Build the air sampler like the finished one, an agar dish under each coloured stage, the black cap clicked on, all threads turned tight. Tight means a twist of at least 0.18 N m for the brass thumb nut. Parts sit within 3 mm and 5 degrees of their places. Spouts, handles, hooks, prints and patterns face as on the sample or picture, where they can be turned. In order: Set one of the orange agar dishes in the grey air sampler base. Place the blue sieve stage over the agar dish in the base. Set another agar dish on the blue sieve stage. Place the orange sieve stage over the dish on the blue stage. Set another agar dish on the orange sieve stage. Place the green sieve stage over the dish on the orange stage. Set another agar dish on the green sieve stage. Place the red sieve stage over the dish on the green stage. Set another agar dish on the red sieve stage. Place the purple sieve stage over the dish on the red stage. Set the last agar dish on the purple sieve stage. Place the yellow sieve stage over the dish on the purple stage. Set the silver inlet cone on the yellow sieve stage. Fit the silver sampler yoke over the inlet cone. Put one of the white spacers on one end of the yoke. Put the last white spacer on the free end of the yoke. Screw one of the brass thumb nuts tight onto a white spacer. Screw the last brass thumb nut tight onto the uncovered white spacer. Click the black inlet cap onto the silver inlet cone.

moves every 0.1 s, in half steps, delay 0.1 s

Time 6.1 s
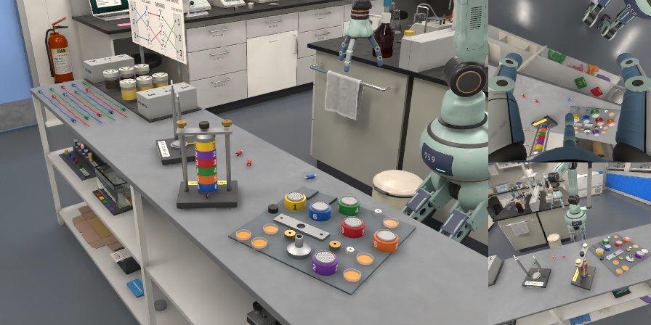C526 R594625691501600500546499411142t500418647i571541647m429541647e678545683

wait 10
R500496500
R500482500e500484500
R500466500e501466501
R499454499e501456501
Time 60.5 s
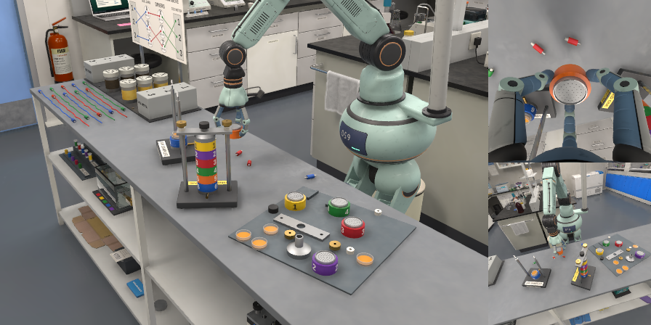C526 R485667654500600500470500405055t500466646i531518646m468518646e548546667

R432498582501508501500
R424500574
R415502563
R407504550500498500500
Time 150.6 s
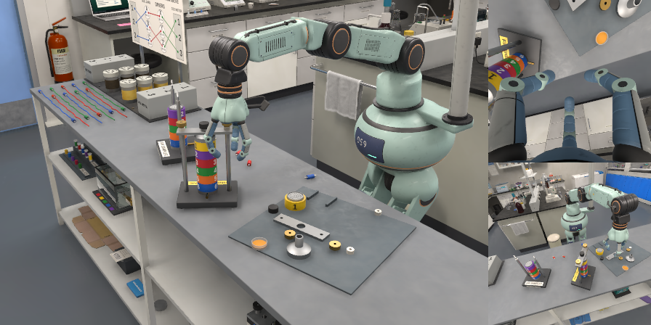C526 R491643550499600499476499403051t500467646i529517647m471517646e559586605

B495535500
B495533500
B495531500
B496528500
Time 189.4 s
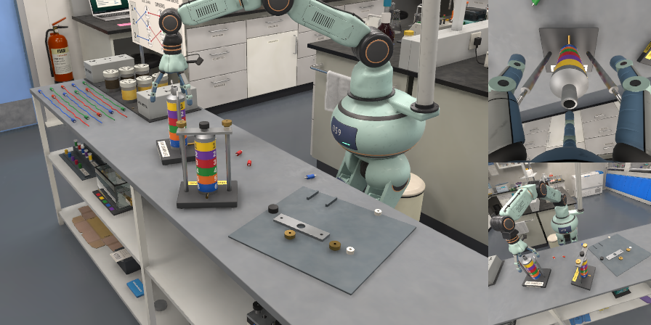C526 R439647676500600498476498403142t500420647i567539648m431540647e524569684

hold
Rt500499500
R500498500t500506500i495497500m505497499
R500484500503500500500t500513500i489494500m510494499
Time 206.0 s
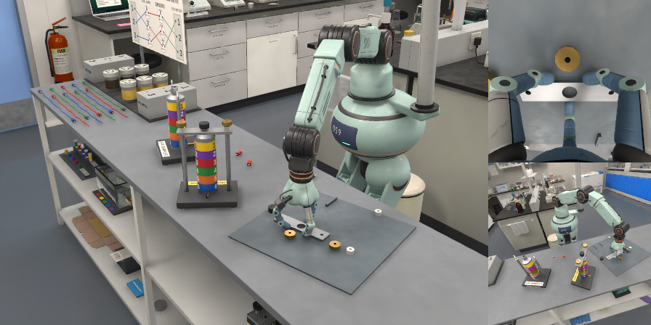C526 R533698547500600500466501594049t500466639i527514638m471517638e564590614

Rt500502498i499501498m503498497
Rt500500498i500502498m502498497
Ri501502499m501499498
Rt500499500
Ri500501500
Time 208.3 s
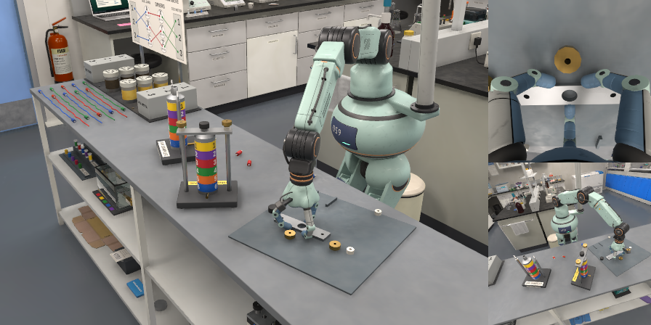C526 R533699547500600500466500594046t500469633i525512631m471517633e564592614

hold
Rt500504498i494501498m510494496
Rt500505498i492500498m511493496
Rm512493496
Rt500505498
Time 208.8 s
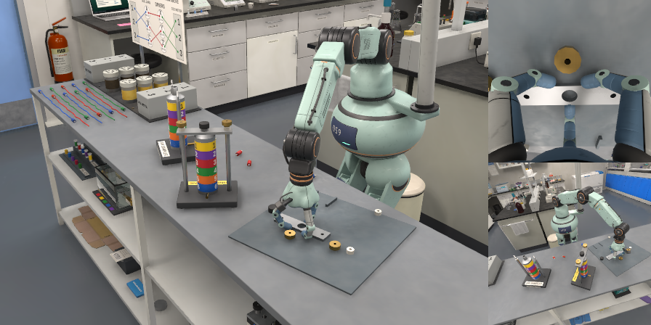C526 R533699547500600500466500594045t500470633i525512631m471517633e564592614

Rt500504499i494501498m510493497
Rt500502499i496502499m508495498
Rt500501499i497503499m507495498
Rt500502499i495503499m509494497
R500502500t500504498i493501497m512493496
Rt500505498i492501497
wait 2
R499490501
R497476503
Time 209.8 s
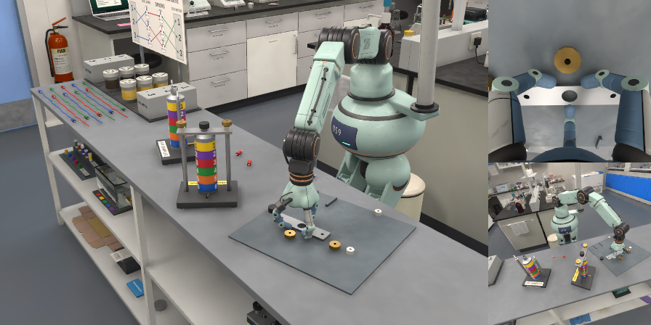C526 R533699547500600500466500594045t500470633i525512631m470517633e564591614

R492466514
R490464532500504500500
R482452549500506500500
R476442565500508500500
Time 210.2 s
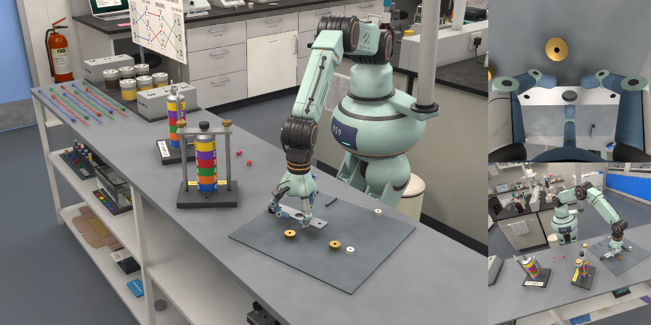C526 R530690553500600499468501595045t500471633i524512631m470517633e563580618

R470438576500508500500
R469436580503510500500
R466438581503510500500i492502498m512492495
R466440581501510499500
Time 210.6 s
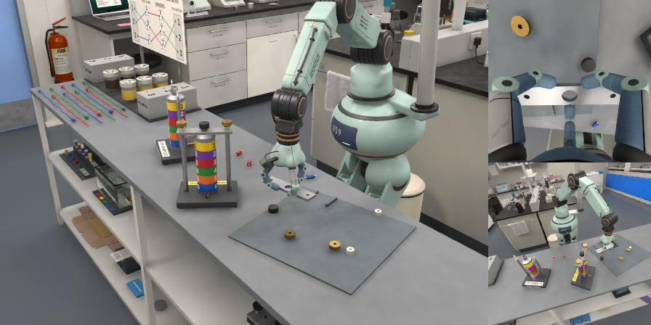C526 R524677570500600499475500597045t500471633i524512631m470517633e561563630

R465440582501512499500
R462440582503512500500
R458442581501512501500
R455444581500512500500
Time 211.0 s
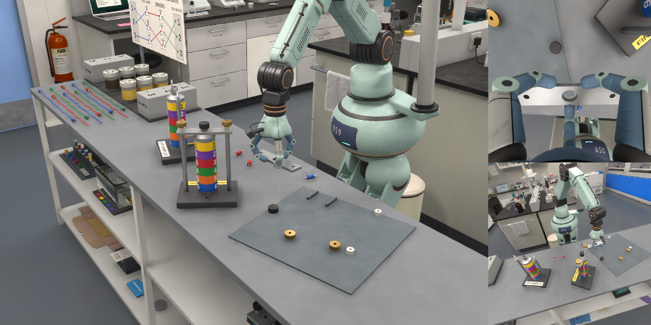C526 R517665586500600500483500599045t500471633i524512632m470517633e560553640

R454446580501510499500
R451446580503510500500
R446448576503510500500
R442450574501508499500
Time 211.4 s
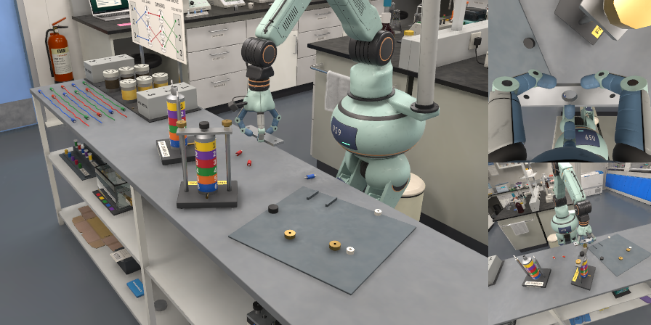C526 R505652606500600500492500600045t500471633i524512632m470517633e559542655

R436452575500508500500
R435456573501510501500
R432458573501510501500
R431462572503510500500
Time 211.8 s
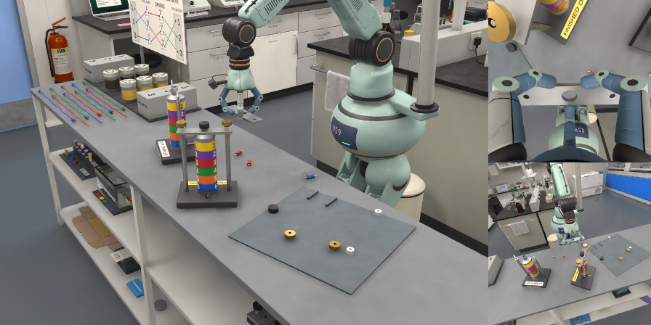C526 R490642622500600499499501600045t500471633i524512632m470517633e556540664

R429462571501510499500
R429462568500512500500t500503498i493503497m513493494
R429458568501512501500
R430456569501512501500
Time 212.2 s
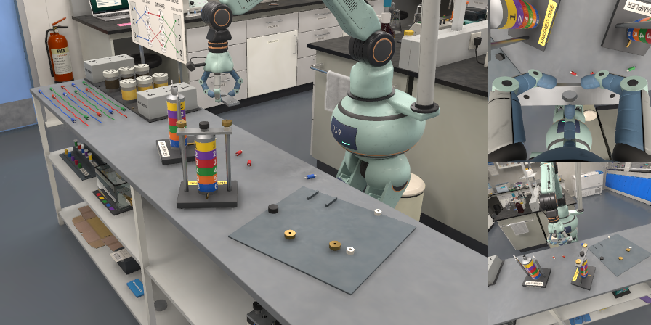C526 R475633637500600500507500600045t500471632i524512632m470517633e550542670

R430460569501512501500
R426466571501510501500
R424480574500510500500
R424492574500510500500
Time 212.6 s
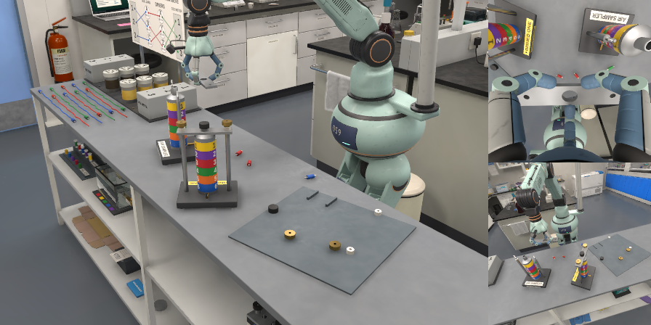C526 R459626653500600500516500599045t500471632i524512631m470518633e541548675

R424504574501510501500
R425514572501510501500
R432522565500510500500
R440524556500508500500
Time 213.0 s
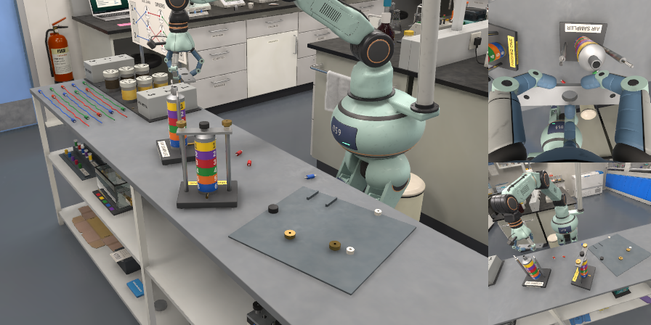C526 R443628669501600500523500597045t500471632i524512631m470518633e528562681

R458520540501506501500
R473516527
R489508512
R497502503
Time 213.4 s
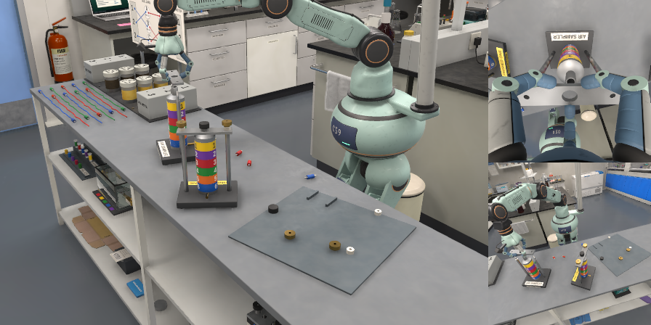C526 R436632675500600500526500597045t500471632i524512631m470518633e522572684

hold
hold
R499516499
R497530497500500503500
R499528499
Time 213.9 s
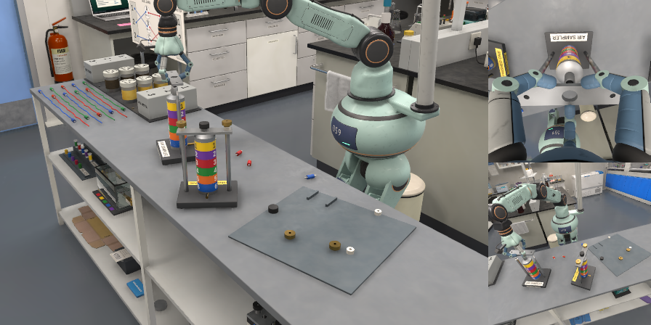C526 R436634675500600500526500597045t500471632i524512631m470518633e523571684

R500514500
R500510500
R500508500
R500504500
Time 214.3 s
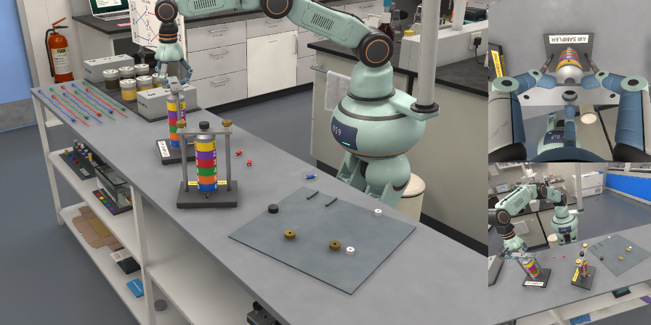C526 R436638675499600500526500597045t500471632i524512631m470518633e523571684

hold
R500500500
hold
R500502500
R500508500
R500518500499498499500
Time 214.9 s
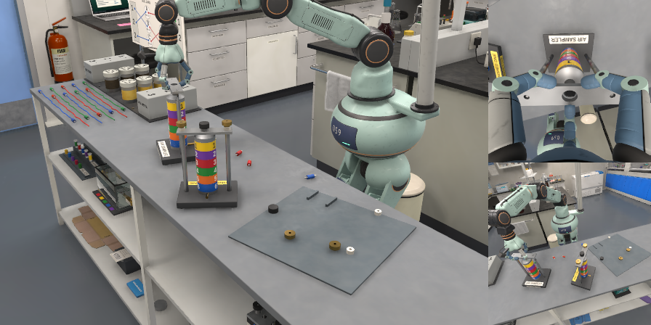C526 R436639675499600500526500597045t500471632i524512631m470518633e523571684

R500522500
R500524500
R500518500
R500514500t500503499i493503498m514492493
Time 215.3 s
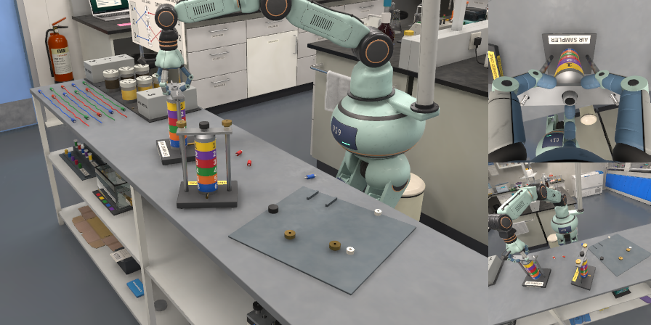C526 R436644675499600500525501597045t500471632i524512631m470518633e522573684

R500510500
R500506500
R500502500
hold
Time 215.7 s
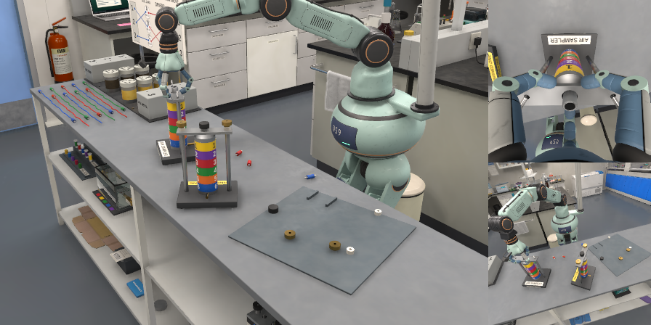C526 R436645675499600500525500597045t500471633i524512632m471517632e522573684

hold
R500502500t500501499i496501499m507496497
Rt500500501i499500500m501500500
Rt500498500i502501500m499501503
hold
Rm500500502
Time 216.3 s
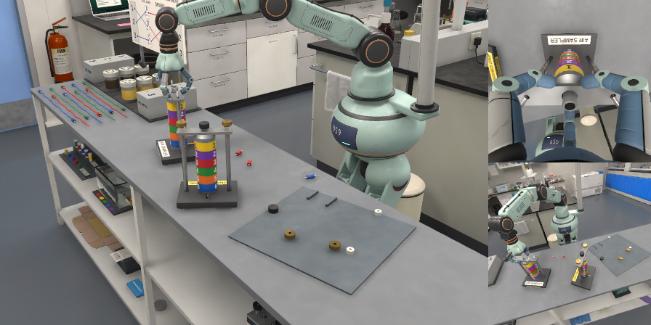C526 R436646675499600500525501597047t500470633i525512631m469519634e522573684

hold
R500498500t500497502i503502502m498501504
R500496500i502502502m497501505
R500494500t500495505i505504506m495502508
R500494500i504504505m497501505
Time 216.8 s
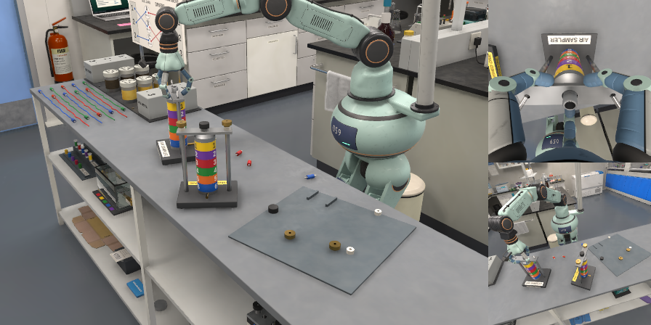C526 R436645675499600500525501597056t500466635i529515634m465520640e522573684

R500492500t500495506i506505507m499501503
R500492500t500497504i504503505m502499499
R500492500t500494506i505503507m499500502
R500492500t500496505i503502505
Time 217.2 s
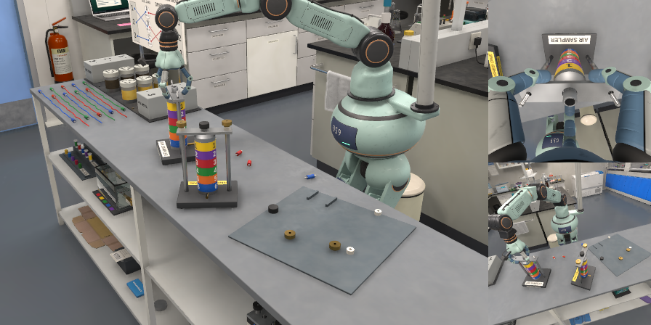C526 R436643675499600500525501597065t500460642i536520642m464521643e522572684

R500494500
Rt500499501
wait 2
Rt500498501i501501501m499501501
Rt500489503i509506503m491506503
Rt500477504i521513504m479513504
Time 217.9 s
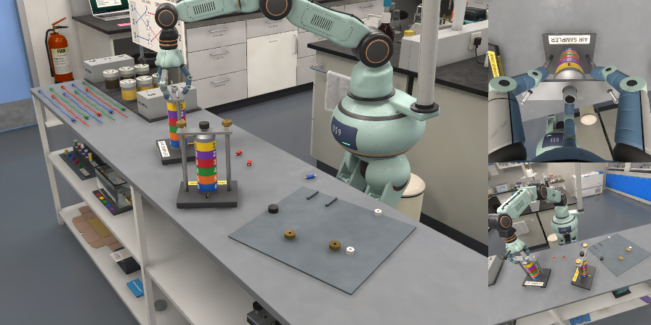C526 R436642675499600500525501597076t500454647i540523647m460523646e522572684

Rt500468501i529517501m472516501
Ri524514498m476514498
Rt500484498i514508497
Rt500491498
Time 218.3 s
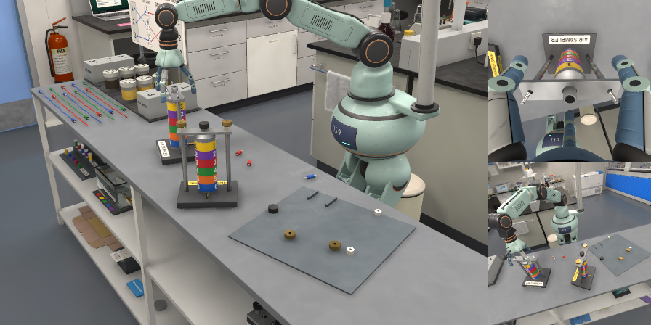C526 R436642675499600500525501597142t500422648i569540648m431540647e522572684

hold
Rt500499499
R500490500t500513500i490494500m510494500
R500474500501500499500
